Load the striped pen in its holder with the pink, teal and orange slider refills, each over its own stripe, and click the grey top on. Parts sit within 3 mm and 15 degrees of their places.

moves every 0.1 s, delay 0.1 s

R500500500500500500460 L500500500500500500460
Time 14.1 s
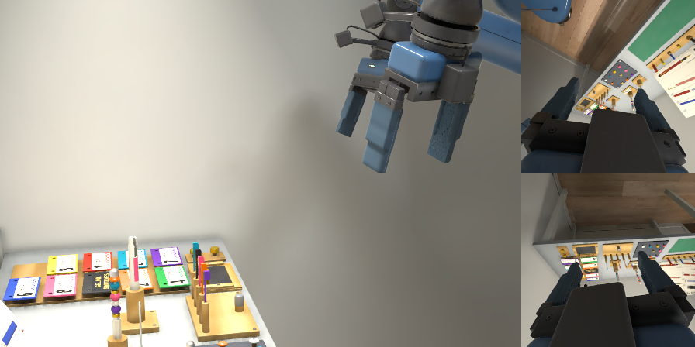C514 R541564583464591480541496409094e631528559 L542548472481597518421496439094e627520464

R499500498500498500460 L501501501500501500460
R498500496501496501460 L502502501499503501460
R497501491503492502500 L503504503497506503500
R494503486504487504460 L505507504495509504460
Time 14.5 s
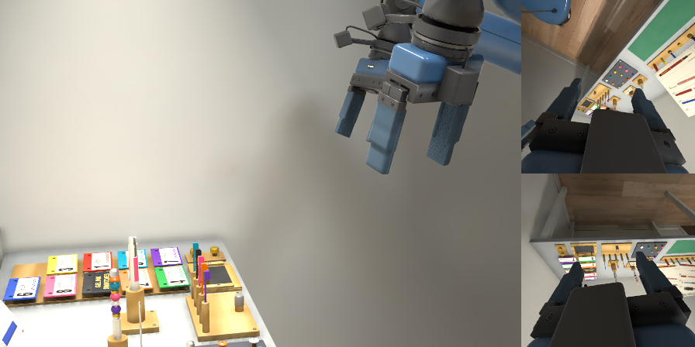C514 R540564582464591480545498411081e631528560 L542549472481597517419495441078e628521464

R491504480506482505460 L508510506493513505460
R489504475508477506460 L510513507492517506460
R488505470510471509469 L513518509490521507472
R488507466512465510500 L514521511487525508500
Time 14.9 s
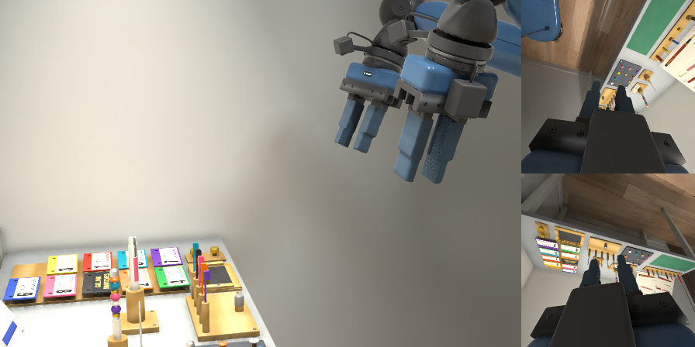C514 R536566572463591478570511429024e632528561 L546554475476596512409482462021e634523466

R489509462514460512500 L516523511484528508500
R490510460515456514500 L517525511483530508500
R492512460516453515500 L517526511482530507500
R493512460517452516500 L517525510481530507500
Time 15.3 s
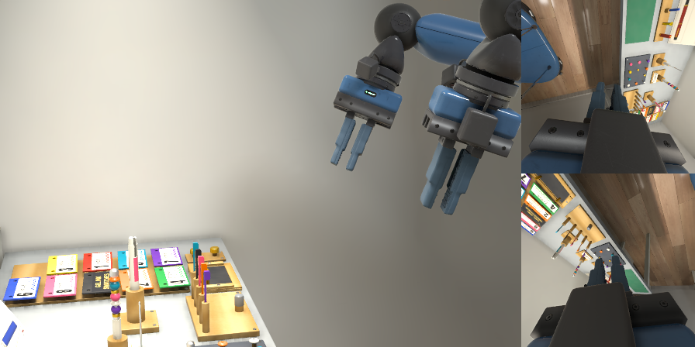C514 R531570558462589475592534479014e633528563 L552563479468595502405468503014e648527468

R496512462517452517500 L517525510481530506500
R499512465517452517500 L517526509480529504500
R501513467518452518500 L516526508480529503500
R504513470518453519500 L515524508480528503500
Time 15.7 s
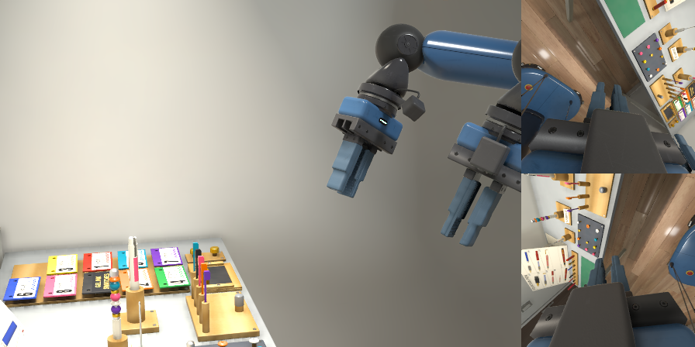C514 R530576541460587470568550553014e633528566 L559575484458590490421469554014e660528467

R507513473517453519500 L514521507481524502500
R507512475517454519500 L512518505483520502500
R506511476516457518500 L509514504487517501500
R505510479515462517500 L507512503489513500500
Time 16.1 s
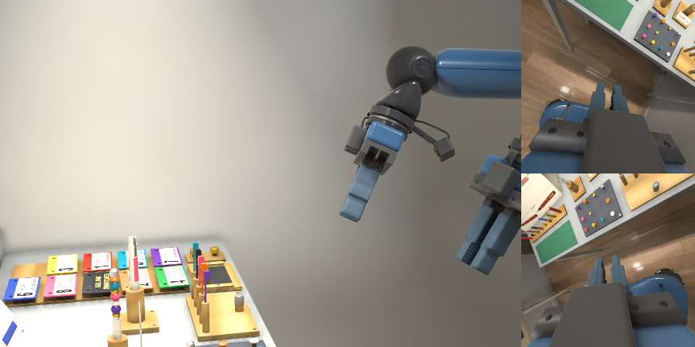C514 R532582527459584463490536593014e634528567 L566585487449584481452490587014e668529465

R503508482513467516500 L504508502492509500500
R503507484511471514500 L503505502495506500500
R502505487509477511500 L501502501
R501504490507482509500 L501501500
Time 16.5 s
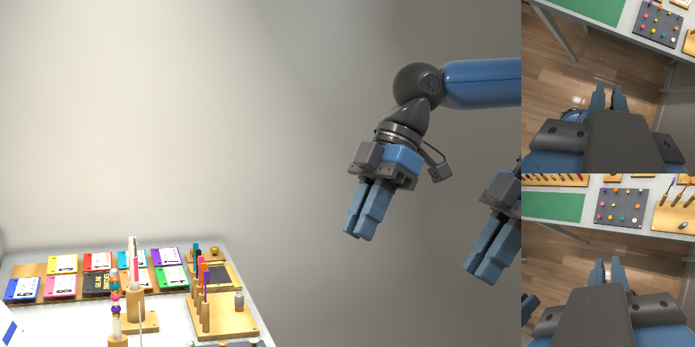C514 R534586519459582459442511581014e633528568 L568588488447582479464500593014e669529464

R501502493505487507500 L501500500500500500500
R501501495503492504500
R501501497501496502500
hold
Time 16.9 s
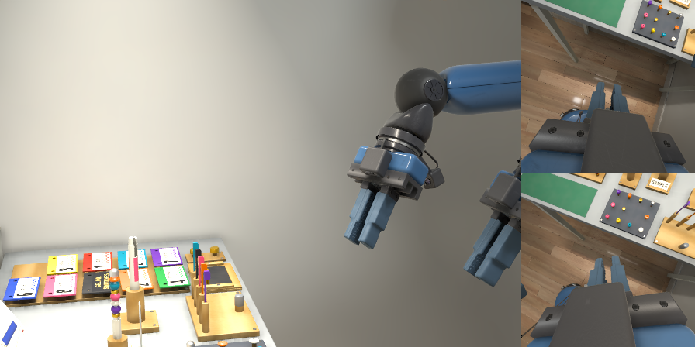C514 R534587516459581458428500570014e632528569 L568589488446582479464500593014e670529464

hold
hold
B502498499
B506493498
L499500500 B512485495
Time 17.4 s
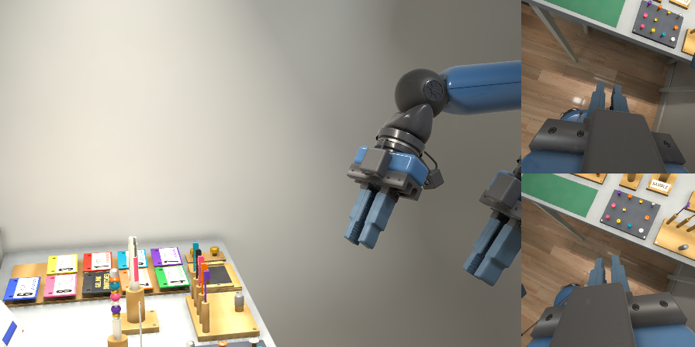C514 R534587516459581458428500570014e632528569 L567588488446582479464500593014e669529464

B518478493
R496502502500500499500 B523471490
B528466489
B531461487
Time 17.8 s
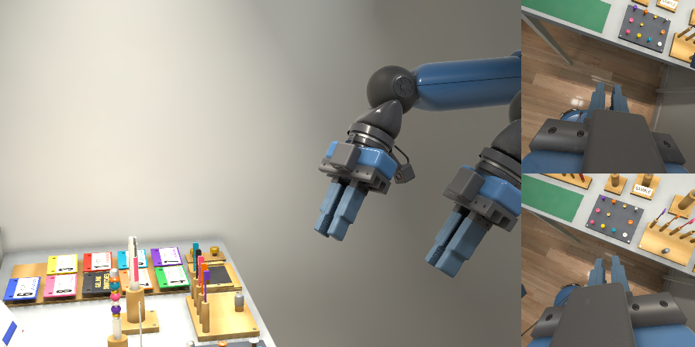C514 R521587526458581459430500571014e623528575 L554588497446582481466500594014e658529469

B534457486
B536454485
B538453484
B538453484
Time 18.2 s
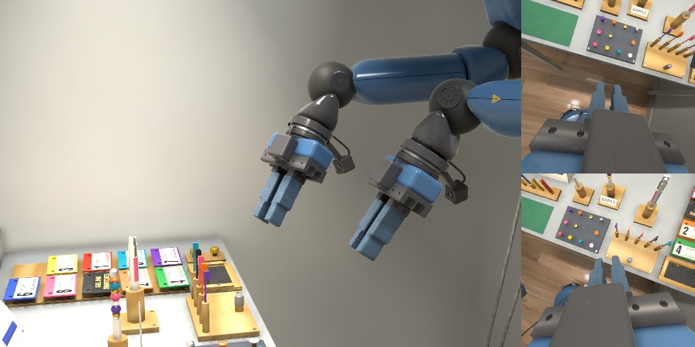C514 R499587544456581461433500574014e603528587 L531589513445582483470500596014e634529481

B537453484
B536454485
B534457486
B531462487
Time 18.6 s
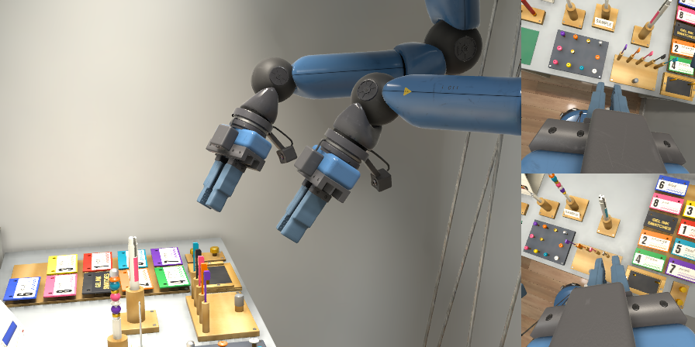C514 R477587564455581463437500577014e583528603 L507589532445582486475500597014e608529495

B527467488
B523472490
B518478493
B512485495
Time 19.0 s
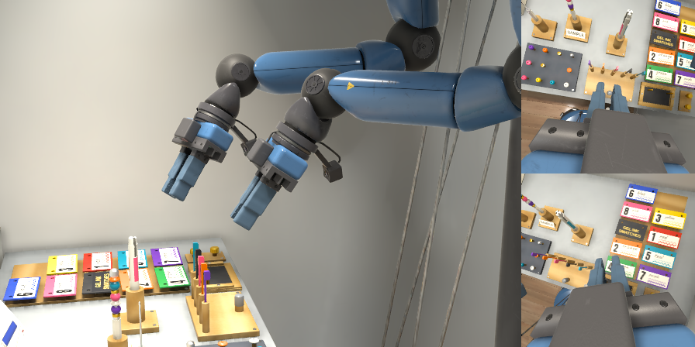C514 R462587579454581464439500580014e568528615 L491589546444582488478500598014e590529506

B506492497
hold
hold
hold
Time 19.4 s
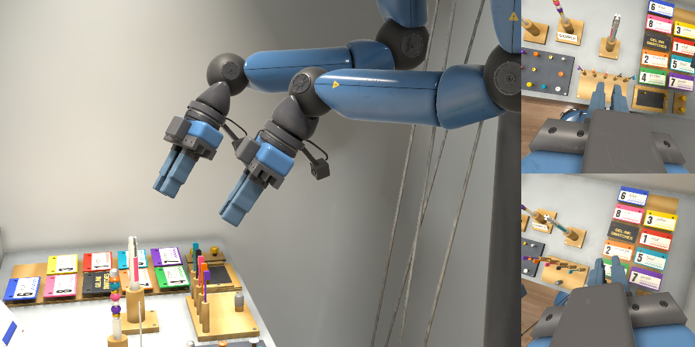C514 R459587582453581464440500580014e564528618 L488589549444582488479500598014e585529509

hold
hold
hold
hold
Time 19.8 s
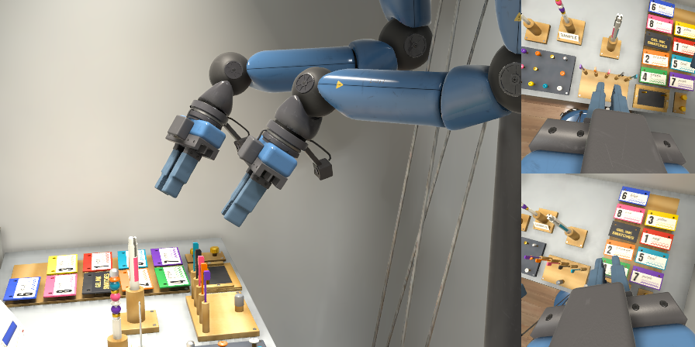C514 R460587582453581465440500580014e565528618 L488589548444582488479500598014e585529509

hold
R501499500
hold
L499502500
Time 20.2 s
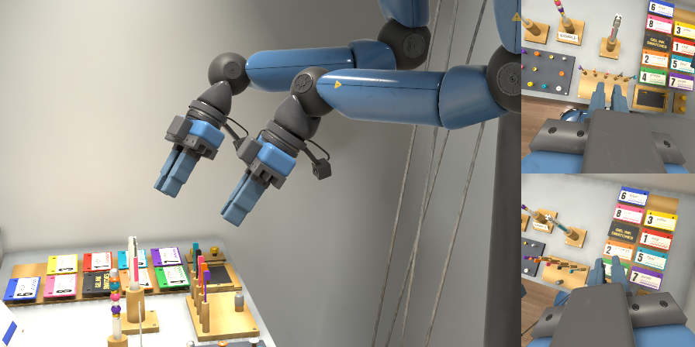C514 R459587582453581465440500580014e565528618 L488589549444582488479500598014e585529509

L497506499
R500500500 L494513498
L491521498
L491525498
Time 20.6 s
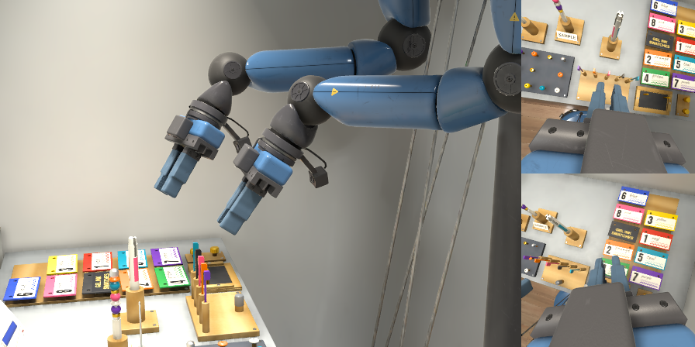C514 R459587582453581465440500580014e565528618 L487592548444582488479500598014e584529510

L494526498
L497522499
L499515500
L500508500
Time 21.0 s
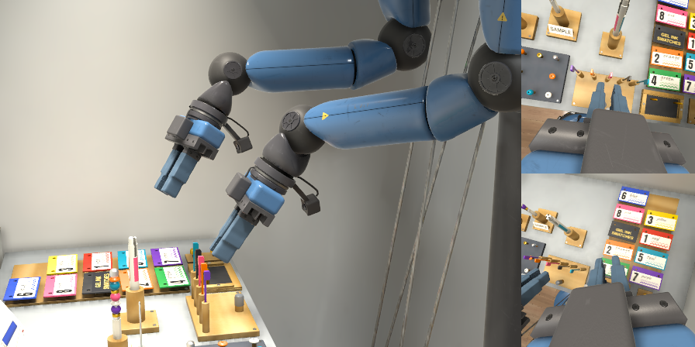C514 R459587582453581465440500580014e565528618 L484603547444582488479500598014e580529512

R500500500 L500503500
hold
hold
L498500500
L497501500
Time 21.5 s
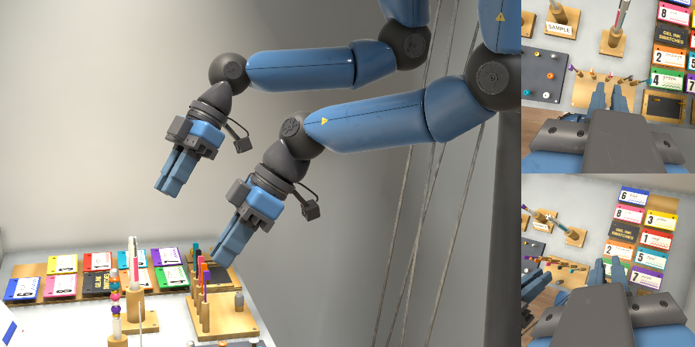C514 R459587582453581465440500580014e565528618 L484605547444582488479500598014e579529513

L495502500
L493503499
L494503499
L496502500500500500486
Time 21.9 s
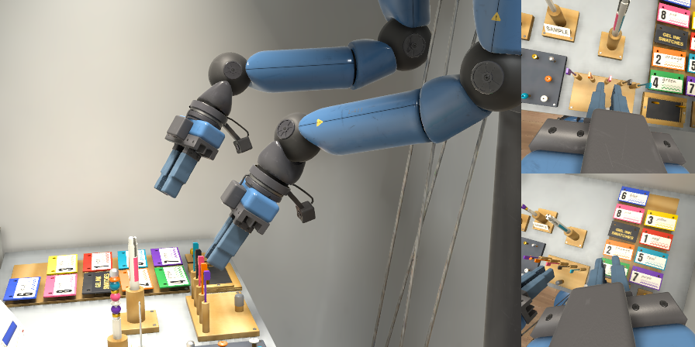C514 R459587582453581465440500580014e565528618 L482606547444582488479500598014e577529514

L498500500
hold
hold
L500499500
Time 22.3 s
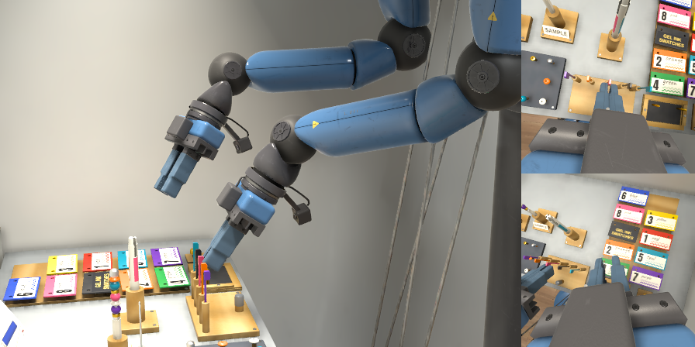C514 R459587582453581465440500580014e565528618 L480606547444582488479500598002e576528515

L500495500
L500489500
L500480500
L500471500
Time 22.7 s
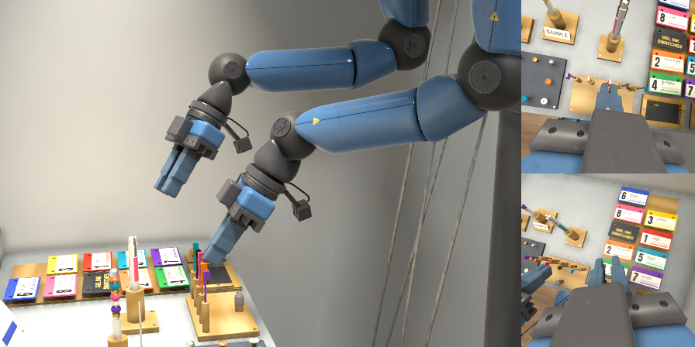C514 R459587582453581465440500580014e565528618 L480604547444582488479500598002e577529514

L500464500
L499459499500501500500
L496457498500506500500
L491458496499511500500
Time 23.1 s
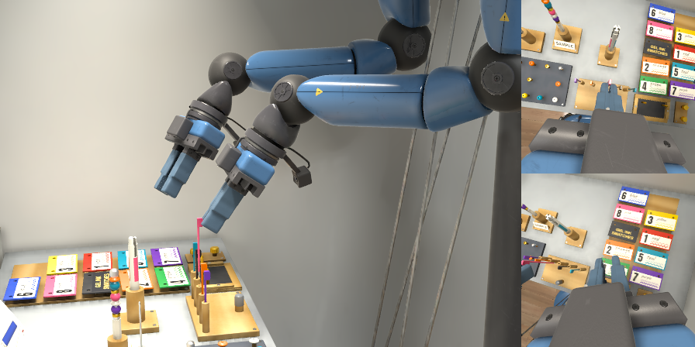C514 R459587582453581465440500580014e565528618 L480589547444582489480499598002e580529512

L485463493499519501500
L479470491500526501500
L476481489500530501500
L473490489500532501500
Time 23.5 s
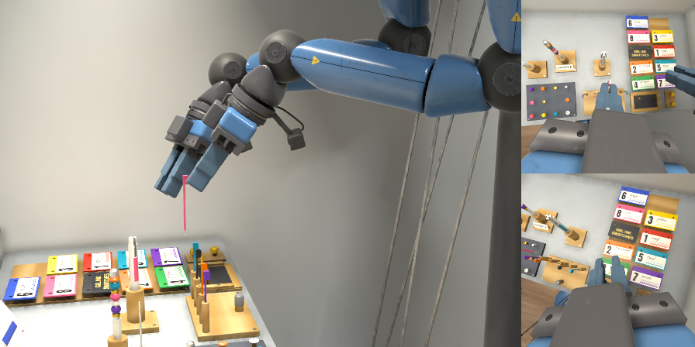C514 R460587582453581465440500580014e565528618 L474573544443582505507500600002e582529511

L472496489500533501500
L473499490500533501500
L476499491500529501500
L481499493500524501500
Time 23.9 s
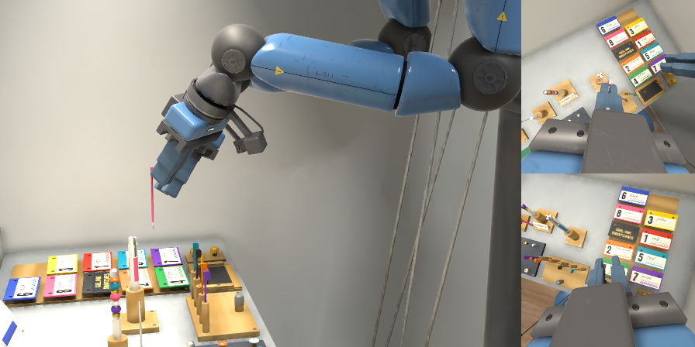C514 R460587582453581465440500580014e565528618 L462570539451581532554500584002e571528513

L488501495500517501500
L493503497500510500500
L497504499500504500500
L500504500
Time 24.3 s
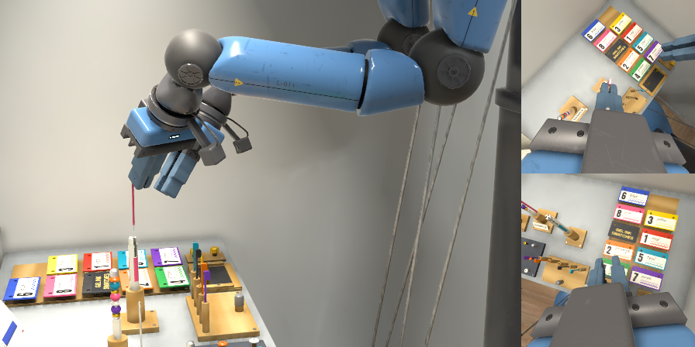C514 R459587582453581465440500580014e565528618 L456571537460580544574500567002e559526511

hold
hold
hold
L500504501
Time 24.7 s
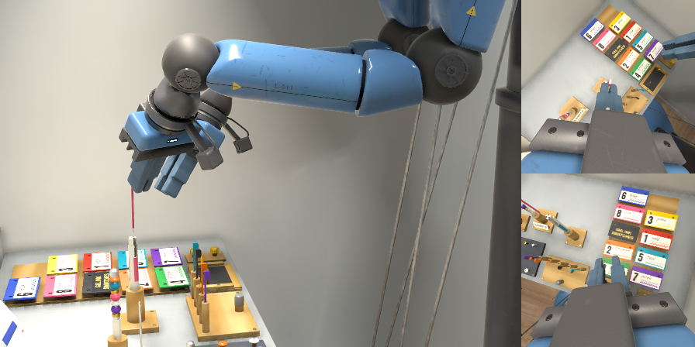C514 R459587582453581465440500580014e565528618 L456572537461580545575500566002e559526511

L500509501500499500500
L500509501
L500508500
L500510500
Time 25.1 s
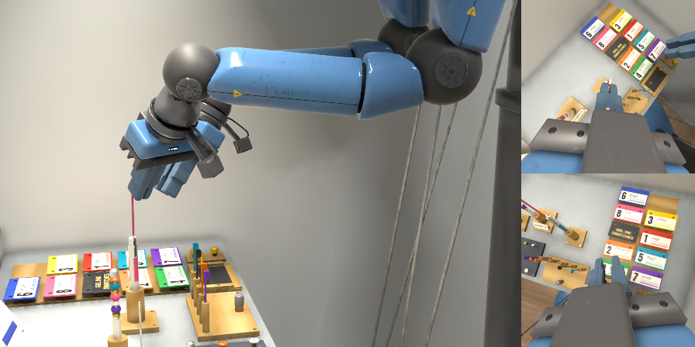C514 R459587582453581465440500580014e565528618 L456575537460580544574500567002e559526511

L500512500
L500513501
L500514501
L500516500499500499500
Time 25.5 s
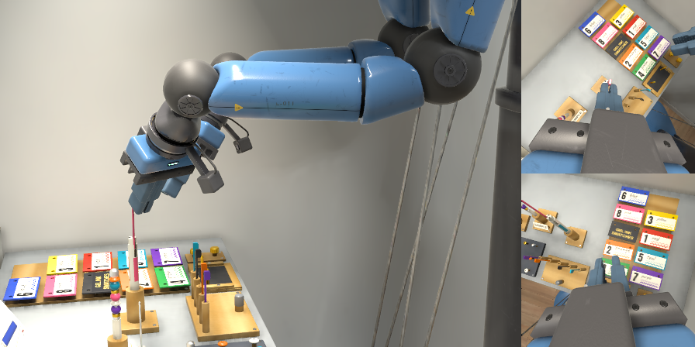C514 R459587582453581465440500580014e565528618 L456581537460580544574500567002e559526512

L500518500
L500518500499500499500
L500517500499500499500
L500516500
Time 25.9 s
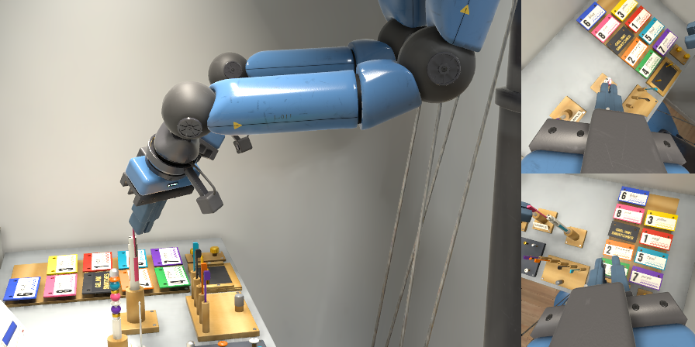C514 R459587582453581465440500580014e565528618 L456589537462582543574500567002e557525512

L500515500
L500513500499500500500
L500511500
L501509500
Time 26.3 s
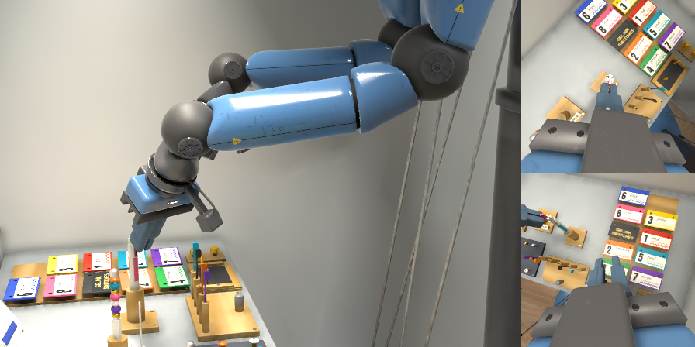C514 R459587582453581465440500580014e565528618 L455595537462582543574500567002e555525512

L501506500
L500503500
hold
hold
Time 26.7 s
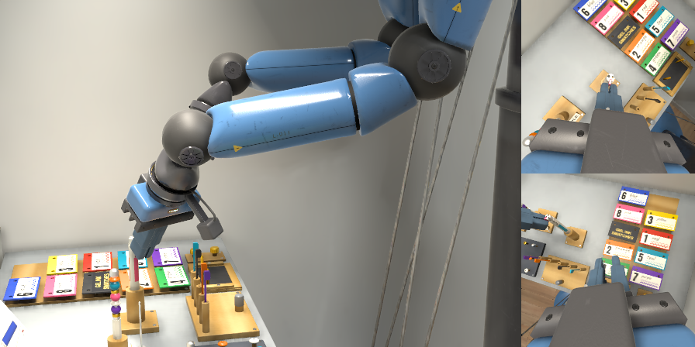C514 R459587582453581465440500580014e565528618 L456598537462582542574500567002e554525512

hold
L500503500
L500507500
L500509500
L500508500500500500512
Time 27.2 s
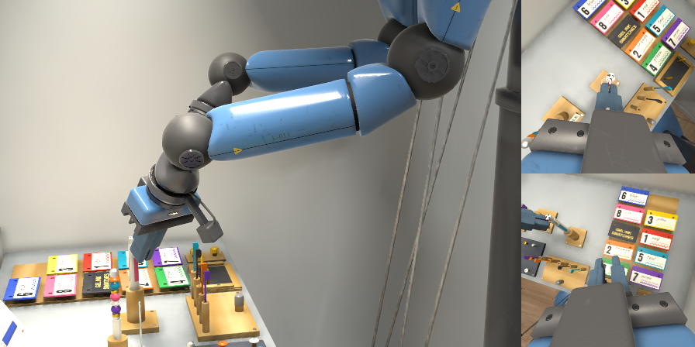C514 R459587582453581465440500580014e565528618 L455599537462582542574500567002e553524512

L500505500
hold
hold
hold
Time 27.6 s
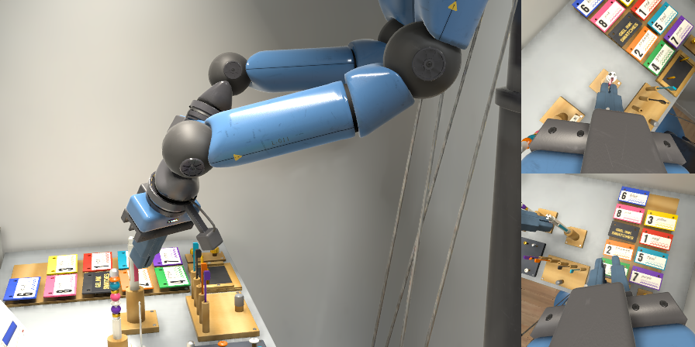C514 R460587582453581465440500580014e565528618 L455601537462582543574500567002e552524512

hold
hold
R503500497500502500500 L502499498
R507500494500504500500 L504499496
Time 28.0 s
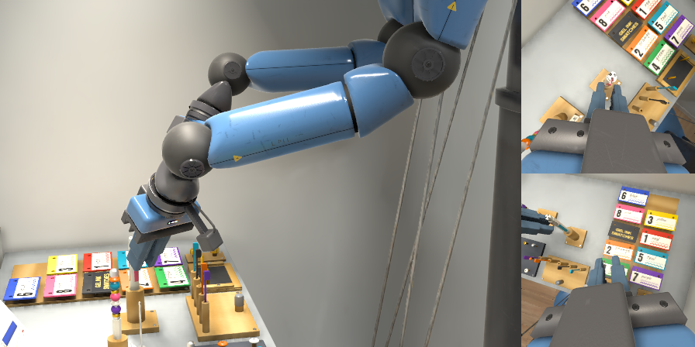C514 R459587582453581465440500580014e565528618 L455602537462582542574500567014e552524512

R513502489500507500500 L507499492500499500500
R519503484500511500500 L509497487500497500500
R523504480501514499500 L512495481500494500500
R525504478501515499500 L514493475501491500500
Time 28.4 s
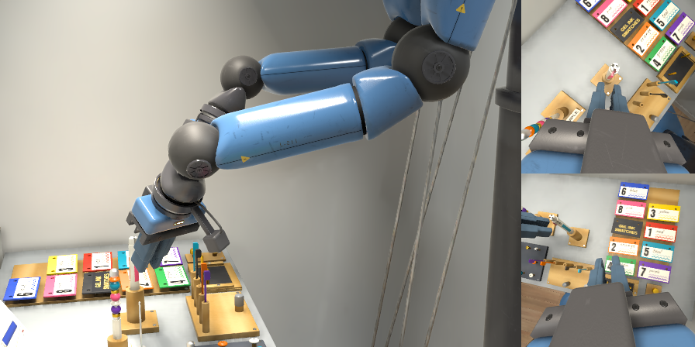C514 R465588577450581470449500586014e569527621 L458601534461582542573500568014e556525511

R526506478500515499500 L517490466501487500500
R524508479500515500500 L519487459500483501500
R519514483500512500500 L521486456500482501500
R514521487499509500500 L521485454500481500500
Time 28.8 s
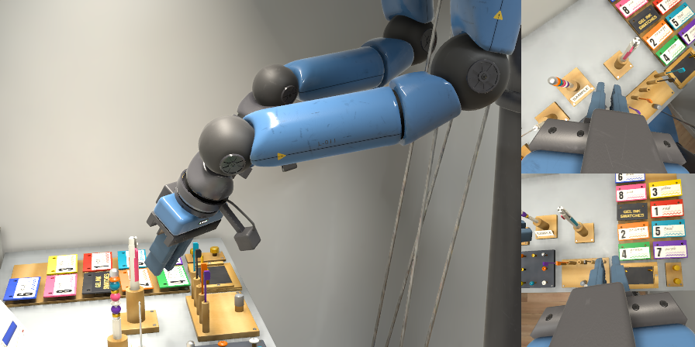C514 R476591567445582483470499595014e568527628 L465596519453582534559500581014e569528510

R509526492499506499500 L521486455500482500500
R504526496 L520487457500483501500
R501520499 L516489464500485501500
R500513500 L512491472500488500500
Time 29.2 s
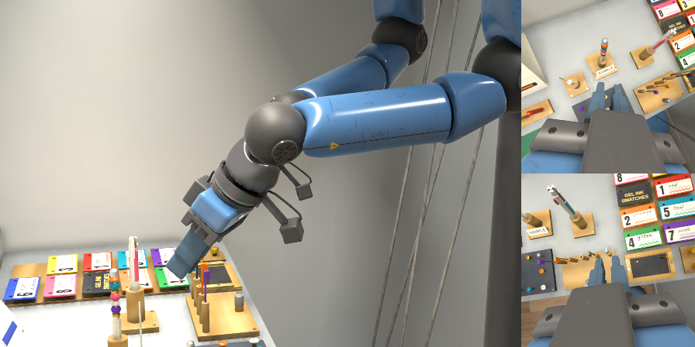C514 R480601563444582488479500598014e563527627 L475590500445581521534500594014e582529512

R500507501 L508495482499492500500
L503497491499496500500
L501499497
hold
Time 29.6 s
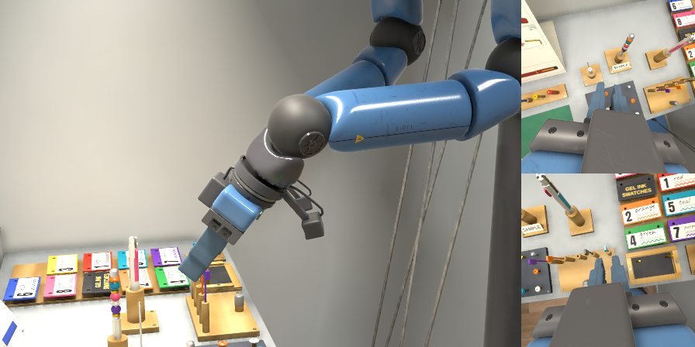C514 R480605563444582488479500598014e563528626 L479587491443581513522500598014e585529513

L500500500
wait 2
R499500500
R497501499
R495502498
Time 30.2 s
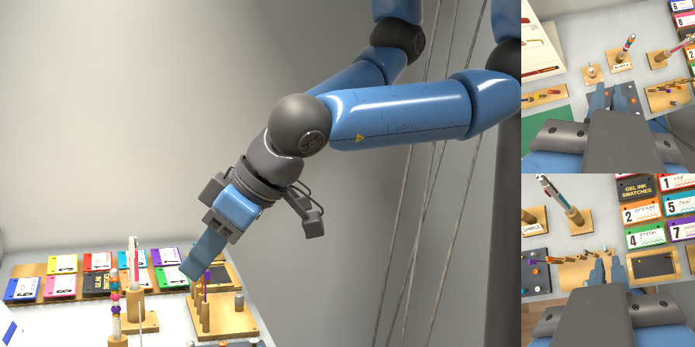C514 R480605563444582488479500598014e563528626 L479587491443581513522500598014e585529513

R494503498
R494502498
R496501499500500500486
hold
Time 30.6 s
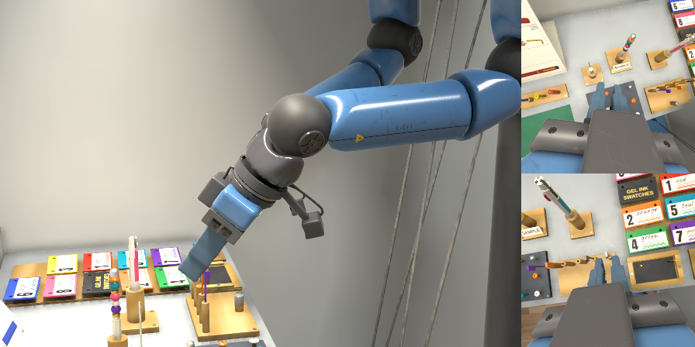C514 R477606563444582488479500598014e561528624 L479587491443581513522500598014e585529513

hold
hold
hold
R500500500
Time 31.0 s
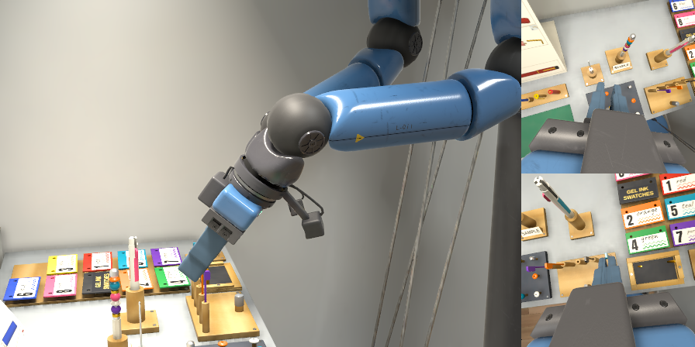C514 R477606563444582488479500598003e561528623 L479587491443581513522500598014e585529513

R500499500
R500495500
R500490500
R500481500
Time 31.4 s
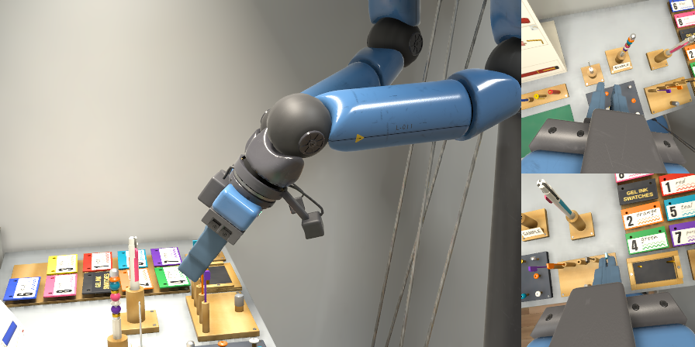C514 R477605563444582488479500598002e561528624 L479587491443581513522500598014e585529513

R500471500
R500463500
R499458499500499500500
R496457497500494501500
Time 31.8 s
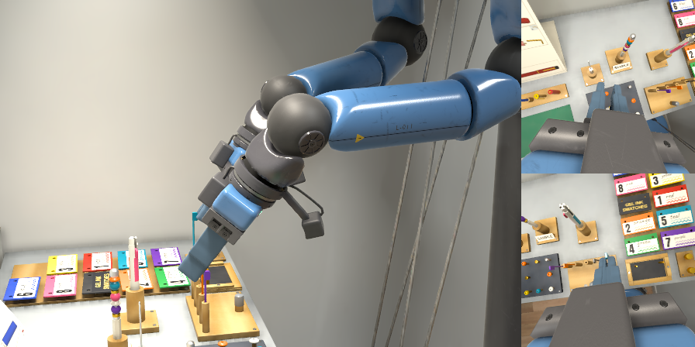C514 R477591563444582488478500598002e563527626 L479587491443581513522500598014e585529513

R491458494500489501500
R486464490500482500500
R481471486500475500500
R477481483500470501500
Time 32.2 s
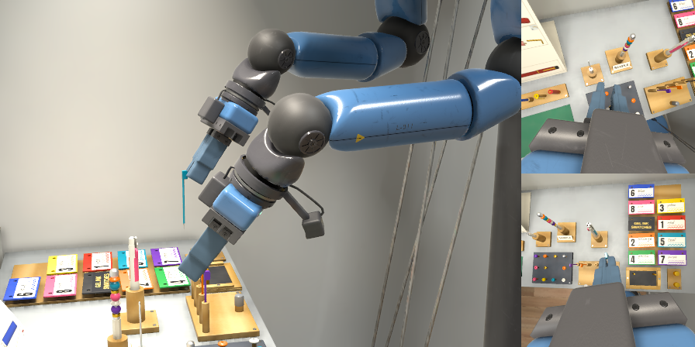C514 R473574559448582476458500591002e565527626 L479587491443581513522500598014e585529513

R475489481499468501500
R474495481499467501500
R475498482500468501500
R478500484499472501500
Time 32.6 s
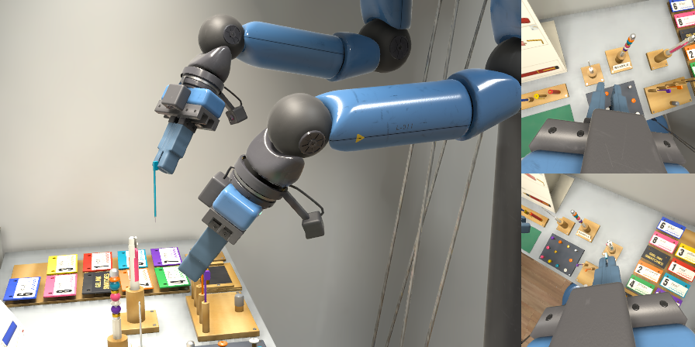C514 R463570552462581455424500565002e555529617 L479587491443581513522500598014e585529513

R483500486499477501500
R489501491500484500500
R494503495500491500500
R498504498500496500500
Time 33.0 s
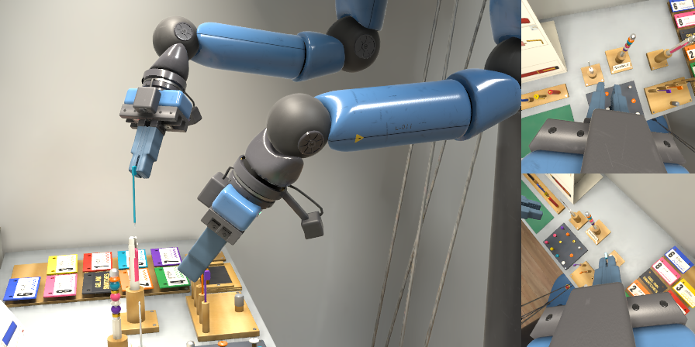C514 R455570546479580444406500535002e540528610 L478587491443581513522500598014e585529513

R500504500
hold
R500501500
hold
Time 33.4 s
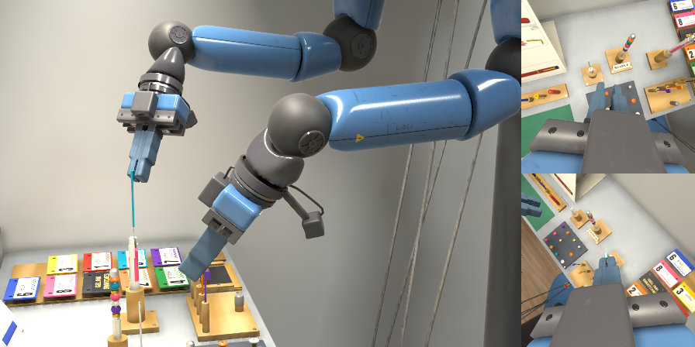C514 R454572546481580444405500532002e539527610 L479587491443581513522500598014e585529513

hold
R500501500501499501500
R500502501502499501500
R500504501
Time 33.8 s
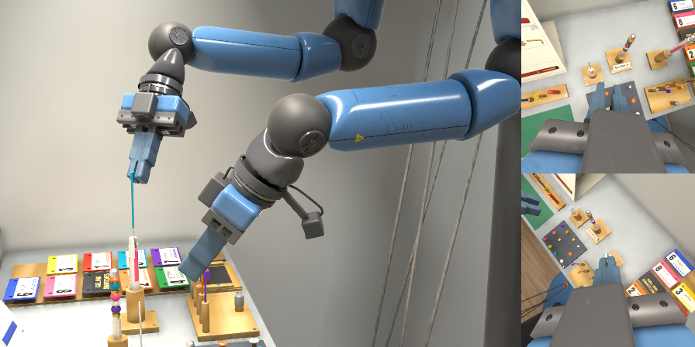C514 R454572546481581444405499531002e539527610 L479587491443581513522500598014e585529513

R500505500
R500506499
R500508499
R500510500
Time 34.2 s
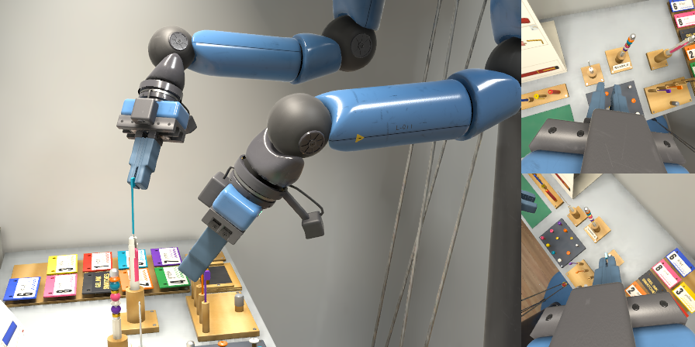C514 R454574546481581445405499531002e539527609 L479587491443581513522500598014e585529513

R500511500
R500514500
R500515499
R500516499501500499500
